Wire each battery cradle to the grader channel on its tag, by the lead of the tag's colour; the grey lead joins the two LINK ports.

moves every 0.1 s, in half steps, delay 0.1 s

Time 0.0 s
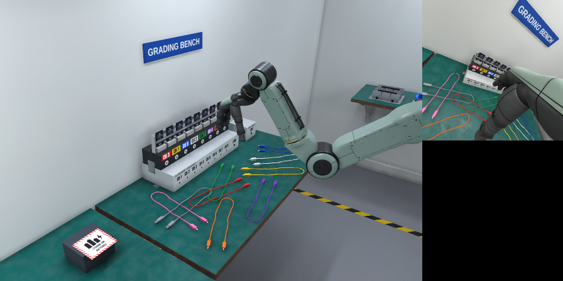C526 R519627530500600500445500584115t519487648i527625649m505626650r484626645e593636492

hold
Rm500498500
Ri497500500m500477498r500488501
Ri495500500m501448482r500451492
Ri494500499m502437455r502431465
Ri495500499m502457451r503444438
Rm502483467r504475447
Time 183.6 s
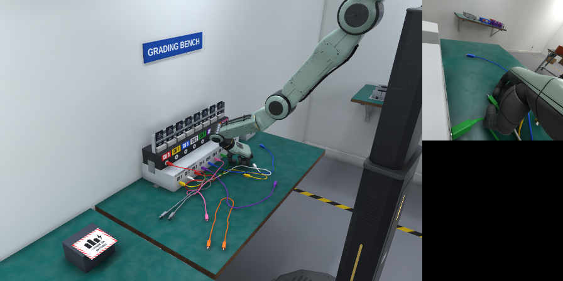C526 R539714621498595530599498511014t523533629i523579630m508552589r487549579e569612557

R502510499t499504500i500496500
Rt499504501
Ri500496501
R506510498498500497500i500495501
hold
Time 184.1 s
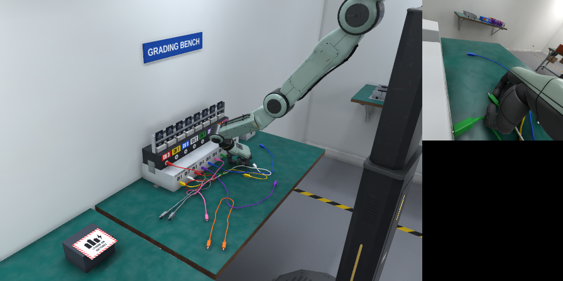C526 R538715621497595530599499511009t523535628i524576631m508552589r487549579e567610558

Rt499503500i500495500
Rt499504500i501495500
Ri501495500
Rt499504501i500495500
Rt499504501i500498500
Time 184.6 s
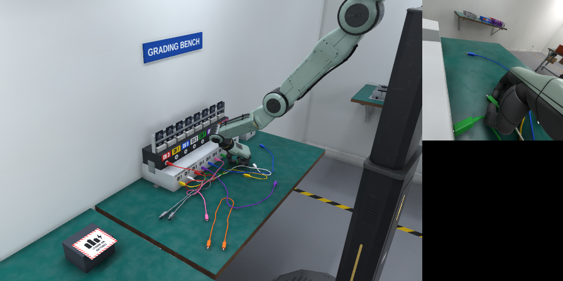C526 R538715621497596529599499511005t523537628i525569631m508552589r487549579e566610558

Rt500503499i501497498
Rt500509497i502492496m500500497r500500497
Rt501514495i503487493m500499496r500500496
Rt500514495i502488493m500500496
Rt501515495i501489494m500500496r500500497
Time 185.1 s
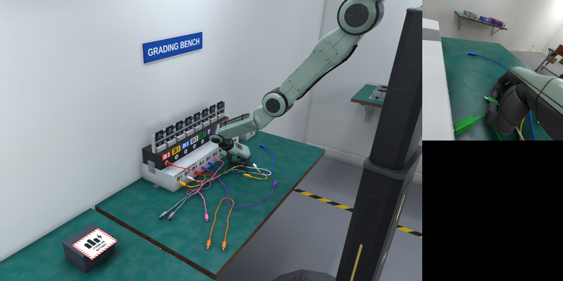C526 R538715621497596529599499511000t523539627i528565629m508552586r487549576e566610558

Ri500489494m500500496r500500497
Rt501515495m500500496r500500497
Ri497489493m500500496r500501497
R510508497i497488493m500500496r500501497
hold
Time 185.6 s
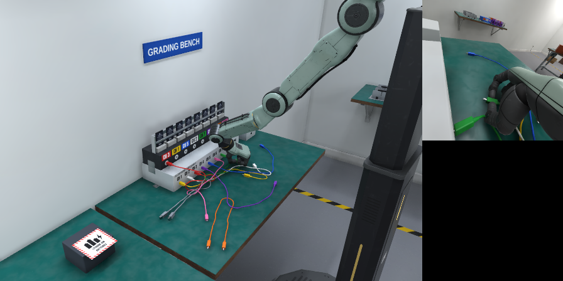C526 R538715621497596529599499511000t523539627i533564630m508552580r487549571e566609559

Rt501516494m500501498r500501497
hold
R510508497
R510500497i499488492m500501499r500501499
R510490497
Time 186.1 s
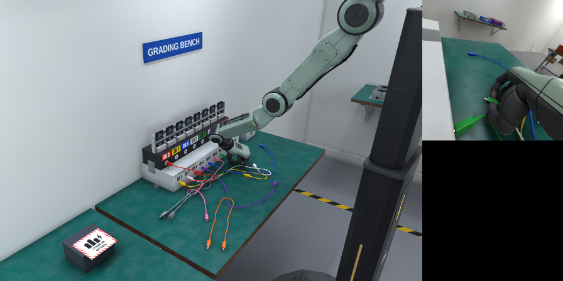C526 R538715621498596529599499511000t522540628i528564630m508553577r487551568e566610559

R502474499500496500500
R494460499500494503500t503516493i502485491
R486454495499490506500
R475452494497486510500
R471452494497482512500
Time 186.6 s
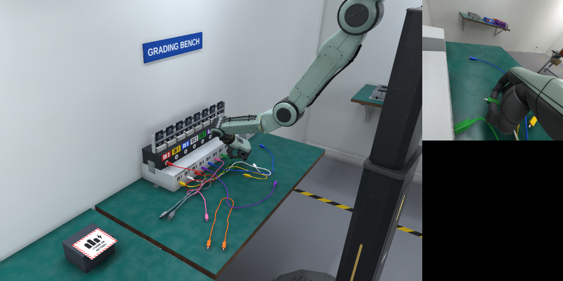C526 R537706620493596528598502517000t521541628i526566631m508554576r487551567e576617552

R461448491495476516500
R449442488493468520500
R440440487491464522500
R437446489490464520500
R435454493489468518500
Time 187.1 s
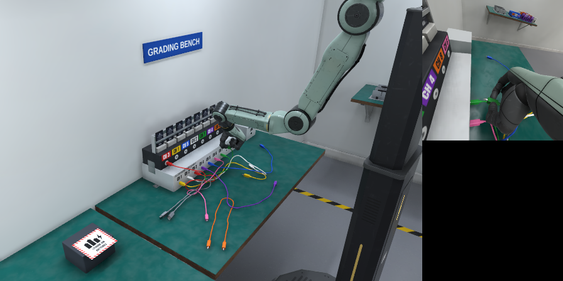C526 R522690616470594516588521542000t521541628i526566631m508554576r487551567e585622545

R440468497489474516500
R447482502491480512500
R460498507495486506500
R472508509498492504500
hold
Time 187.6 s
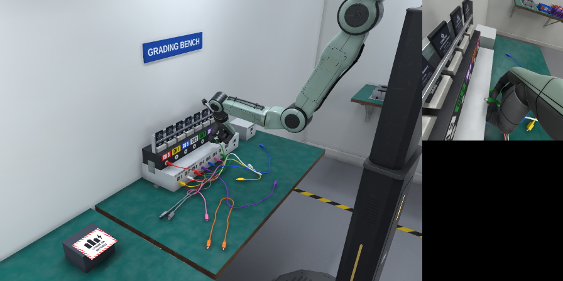C526 R508685616459591501575533557000t520541628i526566631m508554576r487551567e583621547

R497500502
Rt503513494i501487492
Rt503508497i501491495m500501499
Ri497493496
hold
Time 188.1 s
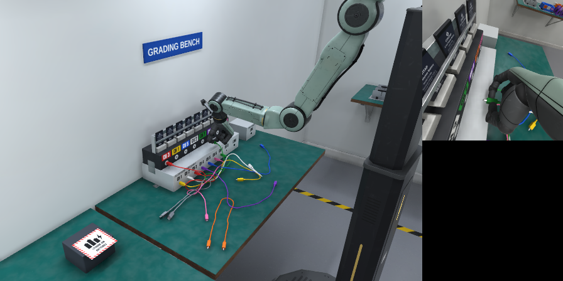C526 R507685616458591501575534557000t521540629i529565631m508554576r487551567e582620548

hold
Rt502508497
hold
hold
hold
R486502511500494497500
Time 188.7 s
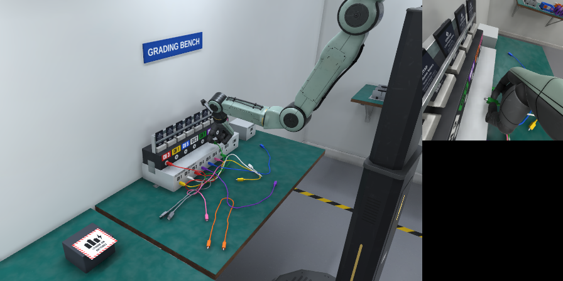C526 R507685616458591501575534557001t521540629i525566632m508555575r487551567e582620548

R471504521504486495500
R468512524505484494500i502491495
R471520521505486494500t502510496i502490494
R479516516503490498500t502512495i502489493
R486510511502496499500t503513494i503487492
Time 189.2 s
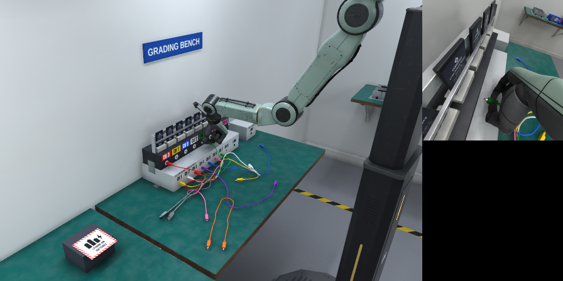C526 R500689622463593499569528567001t521540629i525566632m508555575r487551567e575616552

R489504508t503512495i503488493
R492502506t502510496i502490494
R493500508t502507497i501492495
R493498508t502507497
Rt503508497i501491495
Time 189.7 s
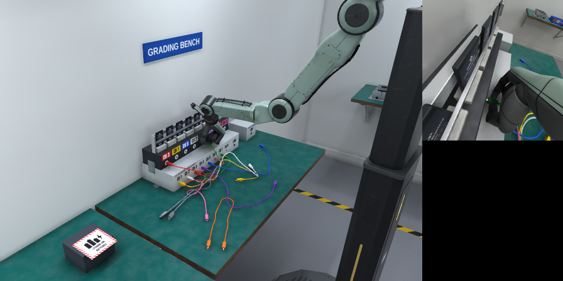C526 R497690624463593499568527568001t520540628i525566632m508555575r487551567e571614554

Rt503510496i501490494
Rt503511495i502489493
Rt504513494i503487492
Rt505517492i504483490m500499501
R492498503t506526485i506476482m500499502r500500501
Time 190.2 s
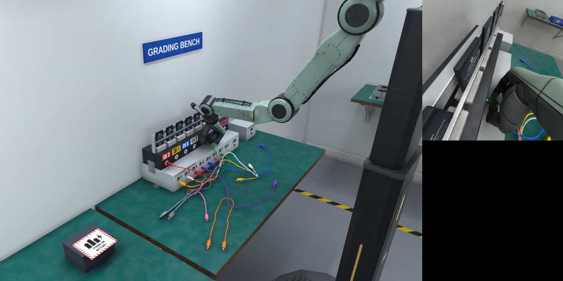C526 R497690624463593500568527568001t520540628i525566632m508555575r487551567e571614554

R488496507t507530482i507472478m500500501
R484494509t507531481i507471477
R483494510m500500499r500500499
R483496508i507470475
hold
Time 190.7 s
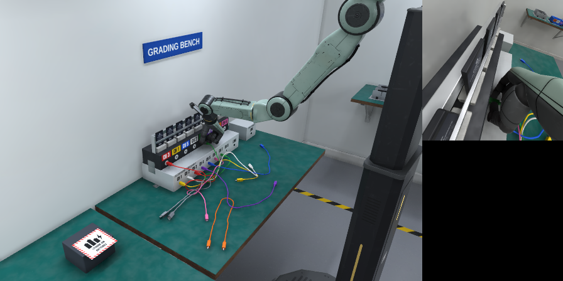C526 R496690624464593499569527567000t518543628i525566632m508554576r487551568e570613555

hold
R494496502
R499496498t507522487i505476483
R500496497t502508496i502491495
Rt499500500i499500500
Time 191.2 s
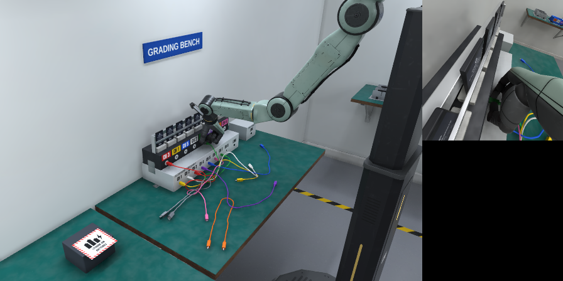C526 R496690624463593500569528567000t519543628i525566632m508554576r487551567e570613555

Rt499499500i499500500
Ri500500499
Rt500500499i500500499
Rt500498499i500502499
R500500500t502493500i500507499m500499504r500499504
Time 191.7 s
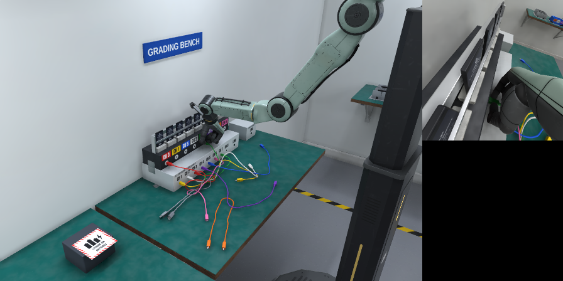C526 R496689624463593499568528568001t518541628i524569633m508554576r487551567e570613555

Rt503492500i499509498m500499507r500497507
Rt503496500i499506498m500500507r500497508
R502500499t502501500i499501499m500500507r500499507
R510502493500494500500t502503500m500500506r500500505
R519504488500488500500i500498500m500500505
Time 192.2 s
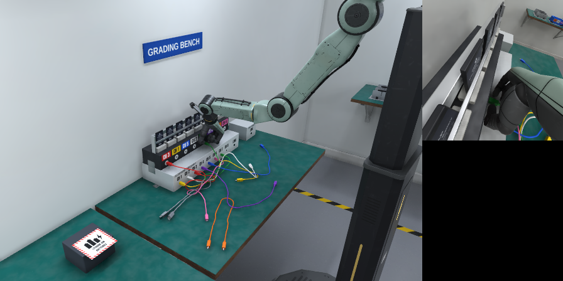C526 R496689624463593499568528568010t521535628i523577630m508553585r487548577e570613554

R520504487500488500500i500499500
R516500488500490500500i500499500r500500501
R510500493500494500500t500503500i500496500
Rt500503500i501495500
Rt500503500i501495500
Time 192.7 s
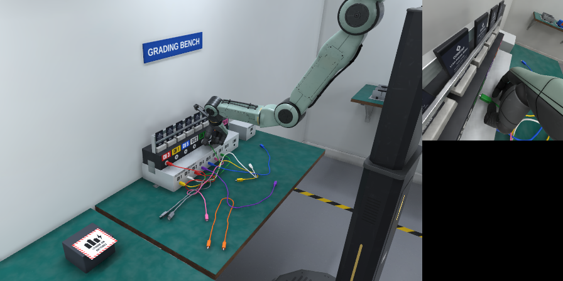C526 R501690621463593496562527574006t522538628i524574630m508553589r487548580e577617551

Rt500502500i501495500
Rt500502500i500495500
Rt500503500i500495500
Rt500504500i500495500
Rt500499500i500499500
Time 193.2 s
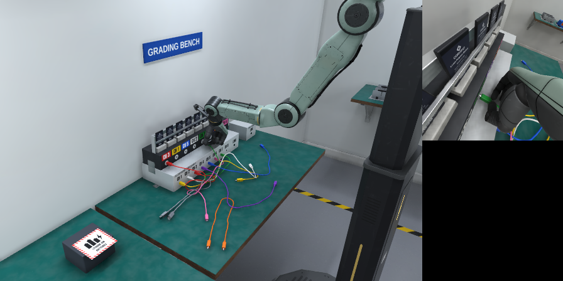C526 R501690621463593496562527574000t522542629i525567631m508553589r487548580e577617551

Rt501508496i502492495m500500499r500500498
Rt502516491i503485490m500500496r500500496
Rt503522487i504480486
Rt502518489i503483488m500500496r500500496
R492500503t503521488i504480486m500500496r500500497
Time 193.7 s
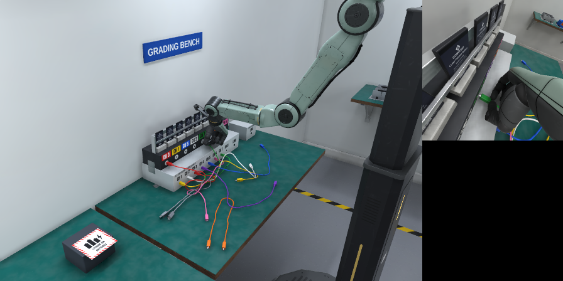C526 R501690621463593496562527573000t522542629i525566631m508553585r487548576e577617551

R488500507t502517490i503483489m500500496r500500497
R483500510t503516491i503485490m500500496r500501497
R480498513t504519489i504482487m500500496r500501497
R478496514t505521487i504479485m500500497r500501497
R480496513t507524485i505476482m500500497r500501497
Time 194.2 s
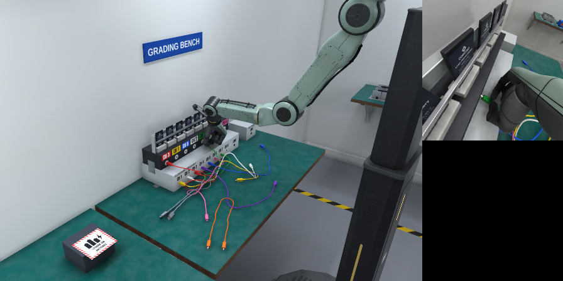C526 R499690622464593496562527573000t520542628i525567631m508553579r487549571e575616552

R483498508t507527483i506474480m500501497
R488498501t507528482i506472478r500502498
R490500500
R489502498t506528481i507472477
R490502500
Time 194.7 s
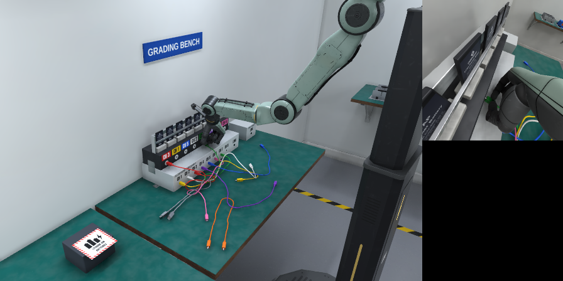C526 R498690623464593496562527573000t521543629i525568632m508554575r487552567e573615553

R492500503
hold
hold
R495500504499496498500
R498498504498494497500
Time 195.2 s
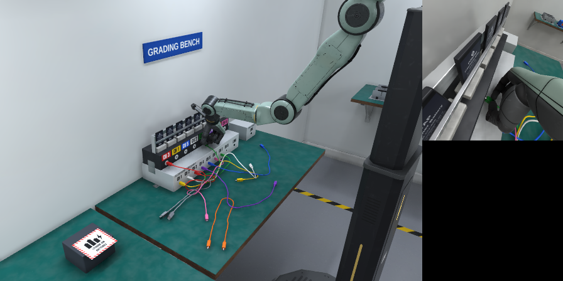C526 R497690623464593496562527573000t521543629i524568632m508554575r487552567e573615553

R496496505496494495500
R496494505494492492500
R495492506494492492500
R495492506494492492500
R496492508494492492500
